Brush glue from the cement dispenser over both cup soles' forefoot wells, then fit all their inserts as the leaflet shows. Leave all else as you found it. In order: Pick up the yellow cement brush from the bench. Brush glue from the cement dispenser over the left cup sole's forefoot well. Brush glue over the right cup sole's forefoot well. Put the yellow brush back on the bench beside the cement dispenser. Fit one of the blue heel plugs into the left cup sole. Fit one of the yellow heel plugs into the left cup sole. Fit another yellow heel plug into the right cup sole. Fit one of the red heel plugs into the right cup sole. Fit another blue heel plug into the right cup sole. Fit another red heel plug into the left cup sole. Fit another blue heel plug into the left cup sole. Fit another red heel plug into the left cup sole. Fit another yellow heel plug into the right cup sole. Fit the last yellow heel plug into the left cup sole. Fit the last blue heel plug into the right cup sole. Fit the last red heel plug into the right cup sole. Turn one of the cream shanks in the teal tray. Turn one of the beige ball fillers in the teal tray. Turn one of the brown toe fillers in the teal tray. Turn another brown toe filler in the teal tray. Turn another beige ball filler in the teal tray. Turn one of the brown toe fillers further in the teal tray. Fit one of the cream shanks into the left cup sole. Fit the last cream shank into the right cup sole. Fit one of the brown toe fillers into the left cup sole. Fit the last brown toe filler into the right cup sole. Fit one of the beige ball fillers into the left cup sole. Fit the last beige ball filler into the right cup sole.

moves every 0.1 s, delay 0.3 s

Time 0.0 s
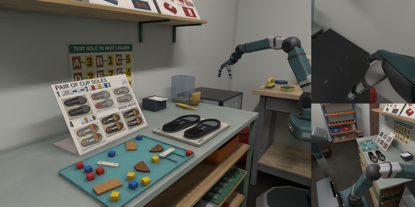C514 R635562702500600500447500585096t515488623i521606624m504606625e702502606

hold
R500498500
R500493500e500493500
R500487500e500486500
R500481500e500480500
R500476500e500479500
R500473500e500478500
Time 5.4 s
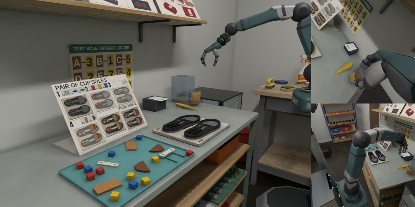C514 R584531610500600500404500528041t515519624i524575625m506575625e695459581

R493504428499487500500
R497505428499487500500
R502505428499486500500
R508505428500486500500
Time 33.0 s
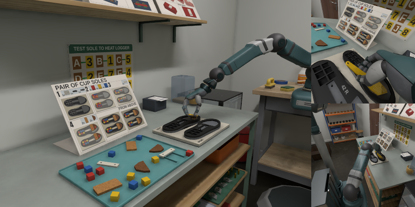C514 R545585528492591460404504528016t515531624i523562625m506563624e656499563

R482498508500502500500
R485497514500503500500
R495498518500503500500m499492497
R507500519500503501500
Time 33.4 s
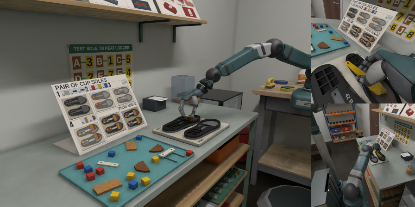C514 R539585524493591460404504527016t515531624i524562625m507562624e653506560

R515500517500502501500
R518501513t501517495m499491497
R518501502t501519493i499493498m499490496
R517501490500498500500t501522492i498492497m499488495
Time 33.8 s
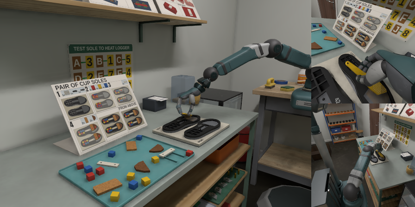C514 R539585532491591460405504531016t515531624i524562625m507563624e652506563

R509501481500497500500t501520493i499492498m499489496
R500501478500497499500t501515495i499494498m500491497
R492502477500497499500
R488500480
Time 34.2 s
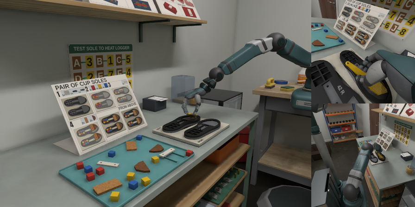C514 R546585531491591460404503529015t515532624i523562625m506563624e656498564

R485499493t500515495
R483498506500502500500
R485497515t500516495
R490498518500503501500t500515495
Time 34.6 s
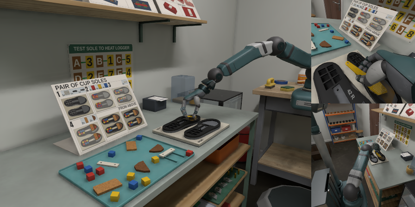C514 R542585523493591460404504526016t515532624i524562625m507563624e654503560

R501499519500503501500
R511500518
R517500513500502500500
R518501506
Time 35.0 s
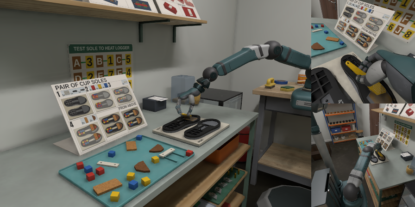C514 R537585529492591460405504529016t515531624i524562625m507563624e652508562

R516502495500499500500
R513502486500497500500
R505501480500497500500
R497501477500497499500
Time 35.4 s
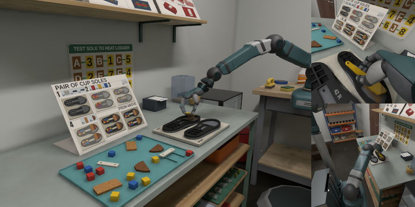C514 R544585533491591460405504531016t515531624i524562625m507563624e655500564

R491501479500497499500
R490499483500498500500
R495493491t501517494
R499487499t501515495
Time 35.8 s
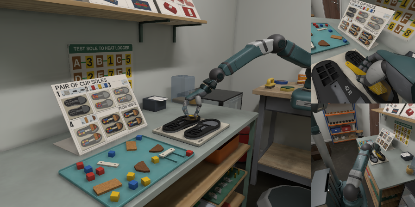C514 R545585525493591460404504527016t515531624i524562625m507563624e655500561

R501482504
R500480506500501500500
R494475512500502500500
R486471519500503500500
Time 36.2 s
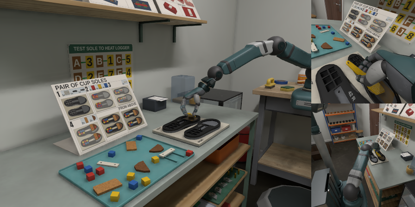C514 R543582523493591460403504526016t515532624i524562625m507563624e655503560

R481468524500504500500
R479468526500504500500
R483474521500504500500
R489482515
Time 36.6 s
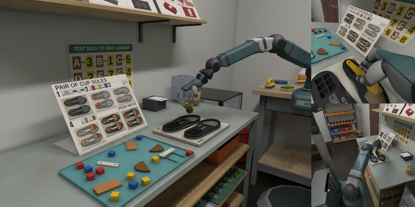C514 R539571528492591460404504529016t515531624i524562625m507563625e655500562

R495491508
hold
hold
hold
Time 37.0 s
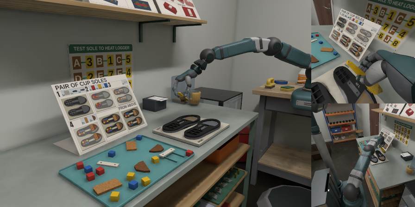C514 R533562536490591461406504533016t515531624i524562625m507563625e653504566

R500499500
hold
hold
hold
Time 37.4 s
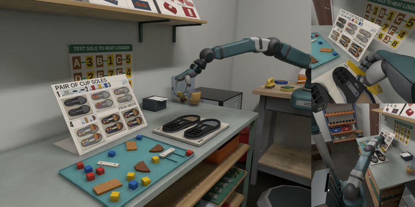C514 R532561536490591461406504533016t515531624i524562625m507563625e653504566

R505502495
R512506489500498500500
R523510478500496500500
R531514470500495500500
